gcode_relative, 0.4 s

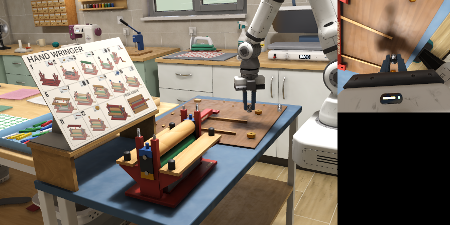R 406 -43 93, 0 0 -100, -84 -54 0, 18. Base. Camera -148 1259 528, 56 -77 -30, -82 -57 -6

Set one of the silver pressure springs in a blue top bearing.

G91 G1 X10.9 Y97.3 Z53.5 A-0.2 B-0.2 C17.3 S15.6
